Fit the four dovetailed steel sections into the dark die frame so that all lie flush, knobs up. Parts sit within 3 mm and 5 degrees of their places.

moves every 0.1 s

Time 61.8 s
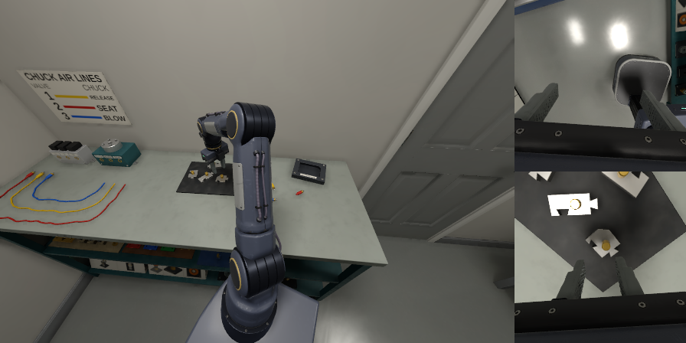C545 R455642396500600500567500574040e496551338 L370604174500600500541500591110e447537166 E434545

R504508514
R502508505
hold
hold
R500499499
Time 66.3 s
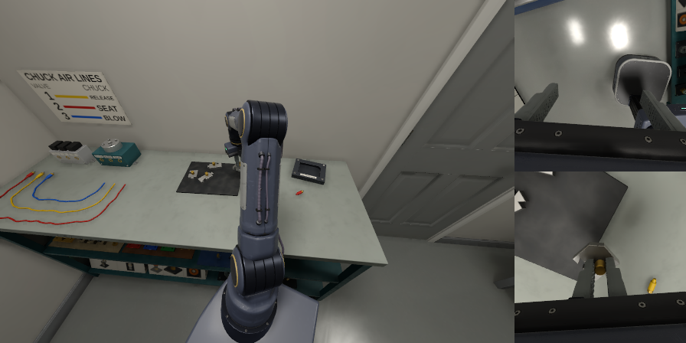C545 R482639401500600500590500543014e502548334 L370604174500600500541500591110e447537166 E434545

R557496506500525500500
R557497506500524499500
R556498505500524499500
R556499505500524500500
R556499506500524500500
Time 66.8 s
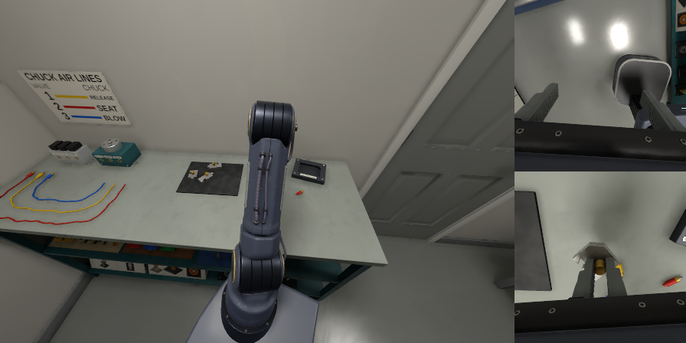C545 R511639405500600500600500500014e507548333 L370604174500600500541500591110e447537166 E434545

R556499506500524500500
R556498506501524499500
R557498506501524499500
R557499505500524500500
R555499505500524500500
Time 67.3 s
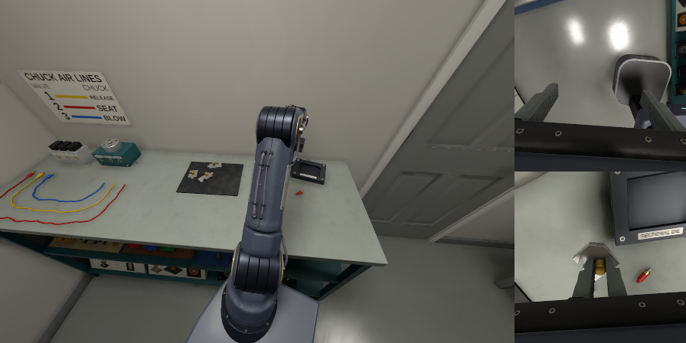C545 R540639408500600499591500458014e512553339 L370604174500600500541500591110e447537166 E434545

R556500505501524500500
R554501505501524500500e521521516
R553503505500524500500e524525516
R552505505500523499500
R547509505500518499500
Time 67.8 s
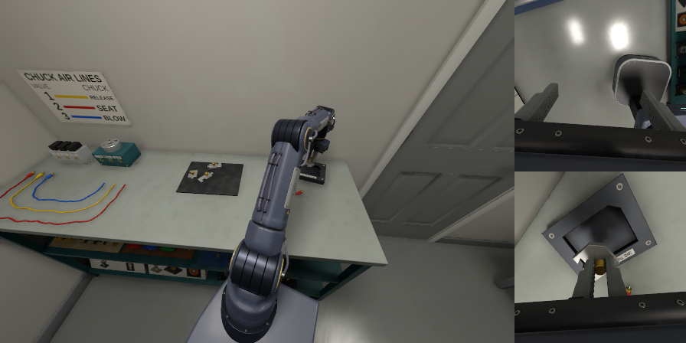C545 R567641411500600500565500424014e522565348 L369604174500600500541500591110e447537166 E434545

R538512503501512500500
R526515502501507500500
R515516501
R506514500500501499500
R502508499
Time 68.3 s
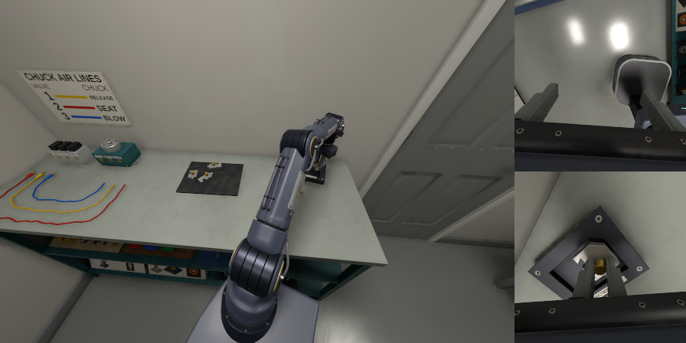C545 R577649412500600500558500419014e530575352 L369604174500600500541500591110e447537166 E434545

R500503498
hold
hold
hold
R500503500500500501500
R499507501
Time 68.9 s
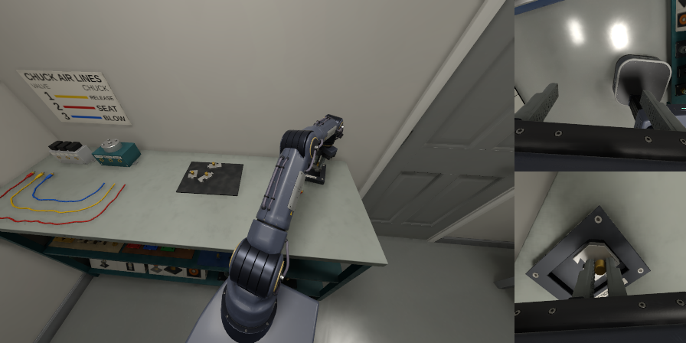C545 R577651412500600500558500419014e530576352 L369604174500600500541500591110e447537166 E434545

R500508500
R500504499
R500504499
R500504499
R500506499
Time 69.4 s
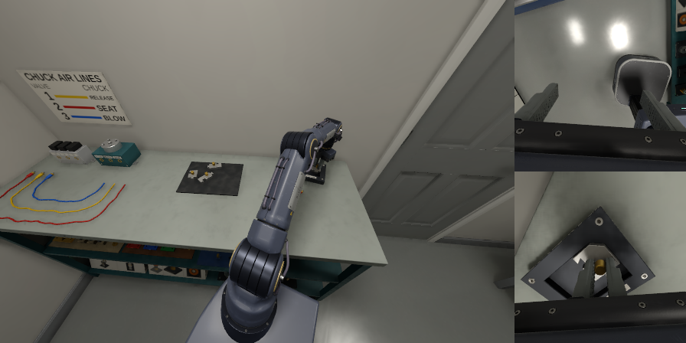C545 R577655413500600500558500419014e530578353 L369604174500600500541500591110e447537166 E434545

R500506499
R500504499
R500502499
hold
hold
R500501499500500500512
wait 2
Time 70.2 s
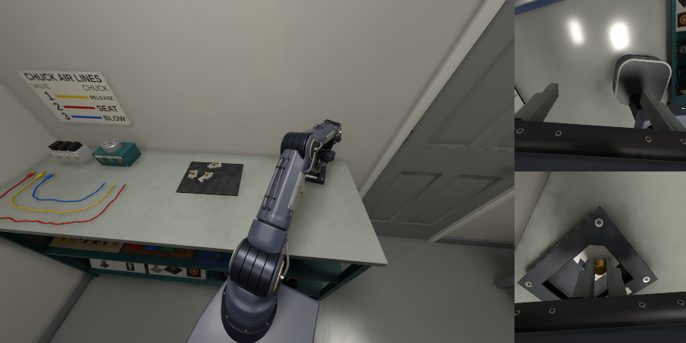C545 R577657413500600500558500419014e531579353 L369604174500600500541500591110e447537166 E434545

hold
hold
hold
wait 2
R500491499
R499482499500500500514
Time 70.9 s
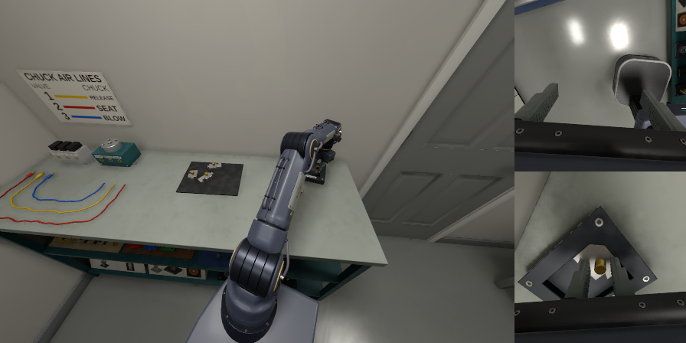C545 R577655413500600500558500419026e531578353 L369604174500600500541500591110e447537166 E434545

R496474499
R490472498
R476476497
R461482496
R449488495500501500500
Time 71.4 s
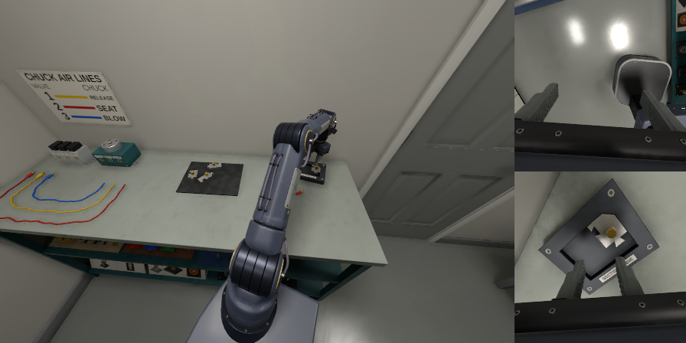C545 R565644412500600500558500419040e524569350 L369604174500600500541500591110e447537166 E434545

R445492495
R443495495500501500500
R445497495
R443498495
R442498494500501500500
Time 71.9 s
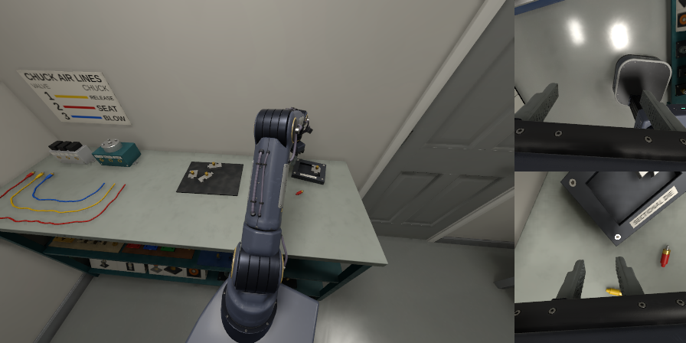C545 R536642410500600500557500418040e511556342 L370604174500600500541500591110e447537166 E434545

R443499494
R443499494
R444499495
R444499495500501501500
R444500495
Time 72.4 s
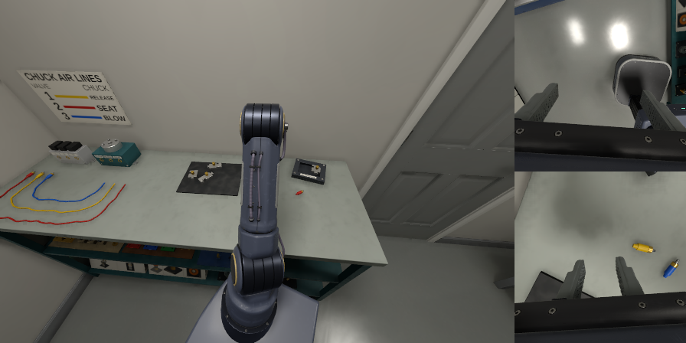C545 R507642407500600500555500417040e503550337 L370604174500600500541500591110e447537166 E434545

R444499495500501500500
R443499495
R444499495
R444500494
R443499494500501501500
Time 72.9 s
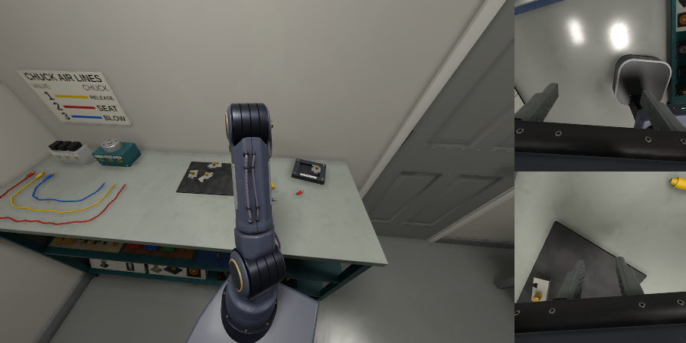C545 R477642405500600500555500416040e495550336 L370604174500600500541500591110e447537166 E434545

R444499495
R444500495500501500500e481507506
R446502495
R447503495
R451504495
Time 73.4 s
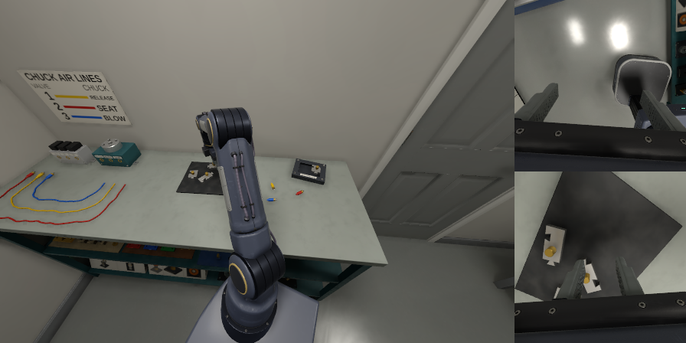C545 R448644403501600500554499416040e484554339 L370604174500600500541500591110e447537166 E434545

R458505496
R469508497500501501500
R478511498
R490511499
R496509499
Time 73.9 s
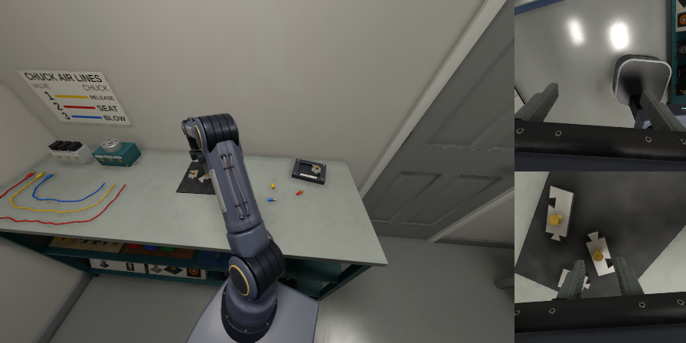C545 R436649402500600500553500415040e475559341 L370604174500600500541500591110e447537166 E434545

R501505499
hold
hold
hold
R500505501
R499511501
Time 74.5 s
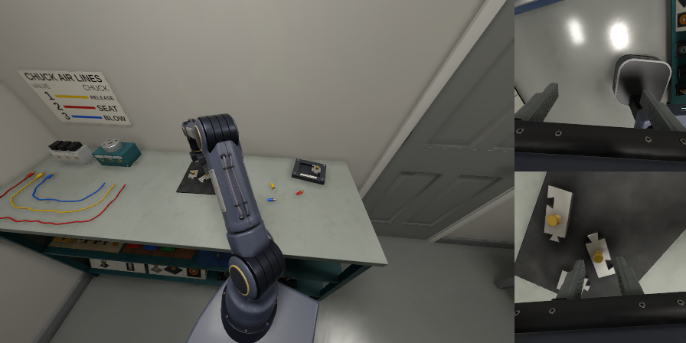C545 R436650402500600500553500415040e475560342 L370604174500600500541500591110e447537166 E434545

R500516501
R500516500
R501514499
R501509499501500500500
R501504500
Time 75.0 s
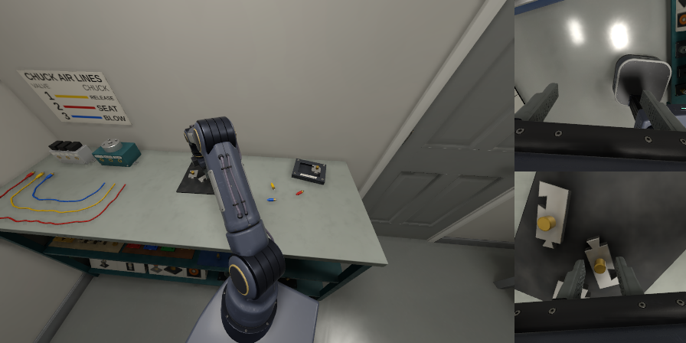C545 R436658402500600500553500415040e473562344 L370604174500600500541500591110e447537166 E434545

hold
hold
R501499499
R501499499500500500460
hold
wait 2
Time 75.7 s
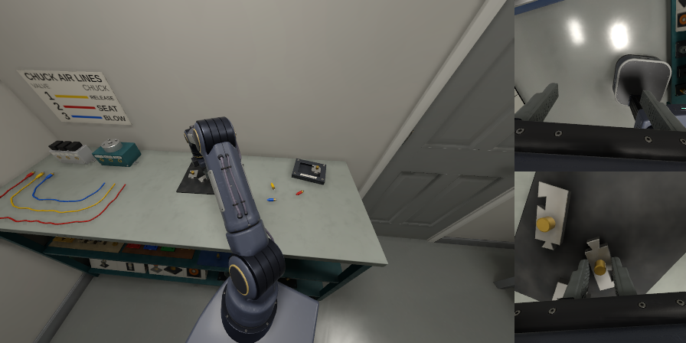C545 R436658402500600500553500415022e473562344 L370604174500600500541500591110e447537166 E434545

hold
hold
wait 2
R501491499
R501482499
R503471500500499500500
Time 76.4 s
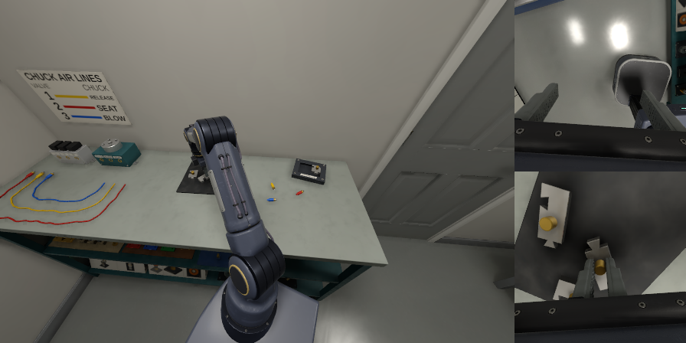C545 R436655402500600500553500415014e474561343 L370604174500600500541500591110e447537166 E434545

R509465500500497500500
R523466500500492500500
R538473500500486500500
R549481501500480500500
R556486501500476500500
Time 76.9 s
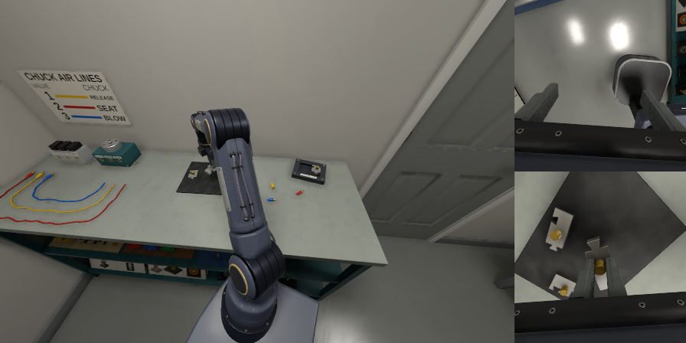C545 R449641403500600501568500427014e484553338 L370604174500600500541500591110e447537166 E434545

R558492501499474500500
R556495501499474500500
R557497501500474500500
R557498501500474500500
R558498501500473500500
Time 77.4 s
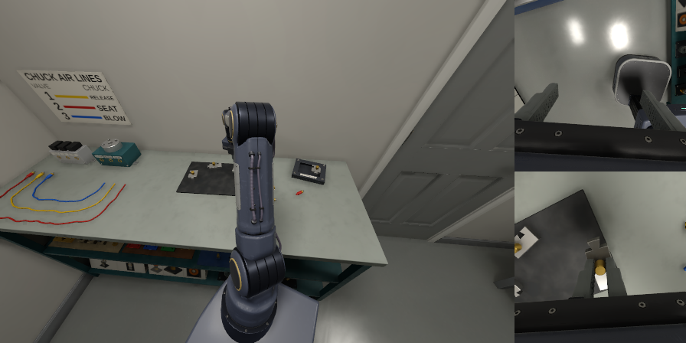C545 R479639404500600500594500466014e498548335 L370604174500600500541500591110e447537166 E434545

R556498501500474500500
R556498500500474500500
R557499500500473499500
R558499501500473500500
R558498501500473500500
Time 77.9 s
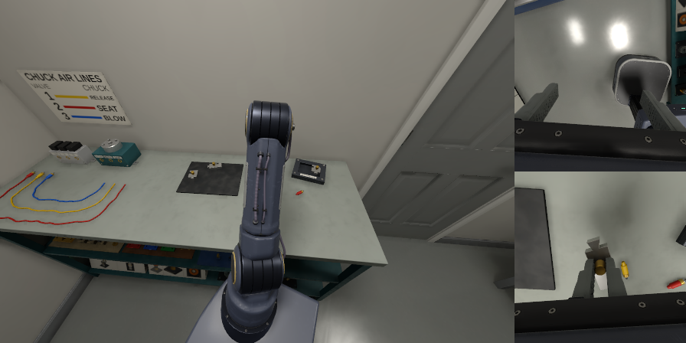C545 R508639404500600500599500512014e506548333 L370604174500600500541500591110e447537166 E434545

R558498501500473500500
R557499501500474499500
R557499500500474499500
R557499500500473500500
R557500501500473500500
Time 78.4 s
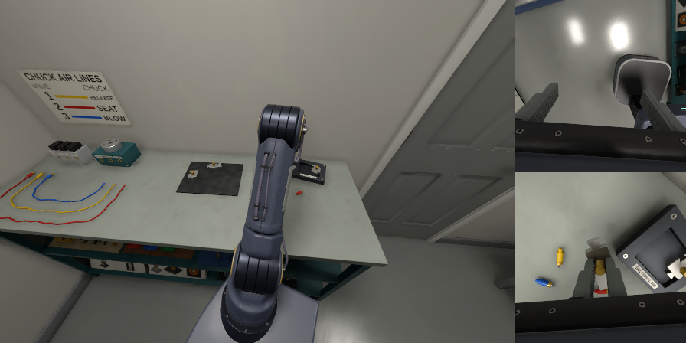C545 R537639405500600499583501556014e514552337 L370604174500600500541500591110e447537166 E434545

R557502501500474500500
R554503501501476500500
R551505500501479499500
R542509500500485499500e523518508
R532513500500492500500
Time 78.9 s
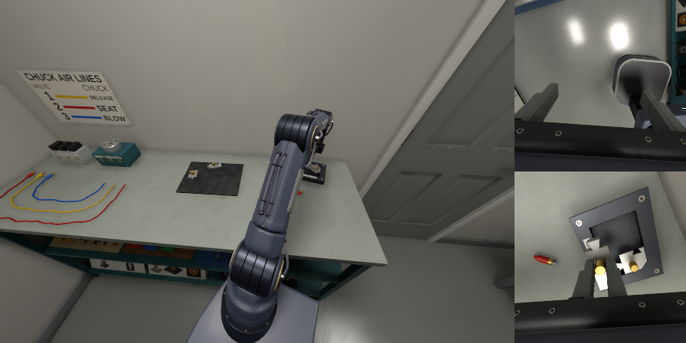C545 R564642406500600500555500583014e525561342 L369604174500600500541500591110e447537166 E434545

R518517500500497500500
R506519499
R501516499
R500510499
R500504499
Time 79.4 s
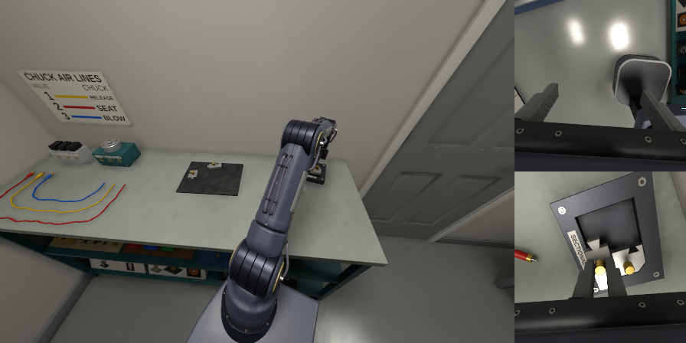C545 R569651406500600499553501585014e529565345 L369604174500600500541500591110e447537166 E434545

hold
hold
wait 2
R500499499
R500501499501500500500
R500503499
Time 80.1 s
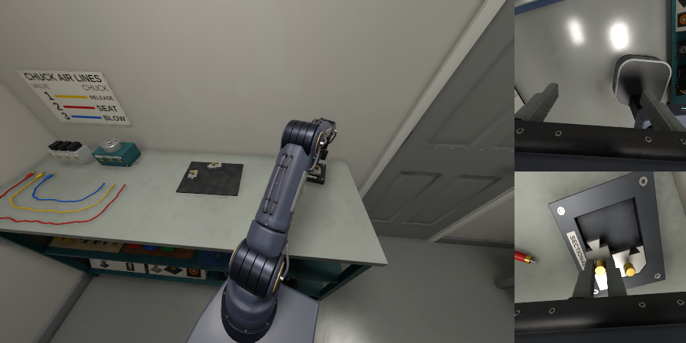C545 R568652406500600500553500585014e529565345 L369604174500600500541500591110e447537166 E434545

R500503499
R500503499
R500504499
R500506498
R500506498
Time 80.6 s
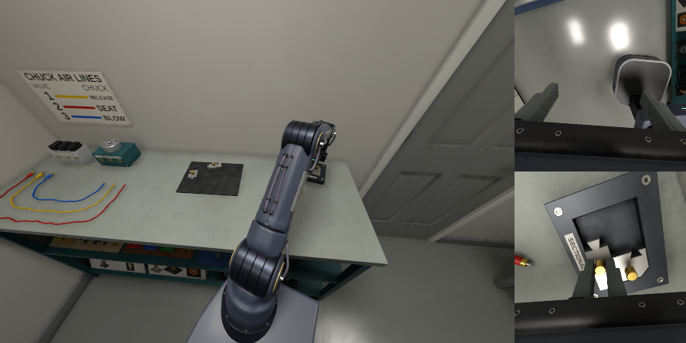C545 R568655406500600500553500585014e529566345 L369604174500600500541500591110e447537166 E434545

R500504499
R500502499
hold
hold
R500500499500500500512
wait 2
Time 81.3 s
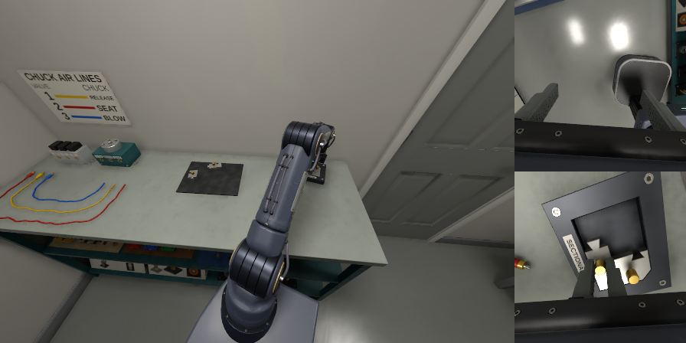C545 R568656406500600500553500585014e529567346 L369604174500600500541500591110e447537166 E434545

hold
R500500499
hold
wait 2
R500491499
R499482499500500500514
